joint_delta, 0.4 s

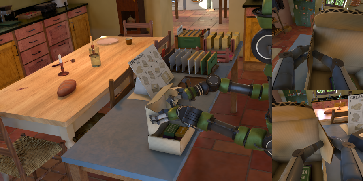R joints -8 -14 115 53 -40 48, 584 -112 182, 95 -2 -31, -2 -100 0, 0, tips 0 7 139, 12 21 145, -12 23 145. L joints -9 -13 114 54 -41 47, 588 100 182, 95 -1 -31, -1 -100 0, 0, tips 0 -6 138, 12 -23 145, -12 -24 145. Torso joints 624. Base. Camera 43 1287 915, 43 -81 -41, -90 -42 -11

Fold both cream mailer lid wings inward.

R486518495476503528500t500505498i500490497m500491498 L509519492499485504500t500495499i500509499m500508498 B500500500
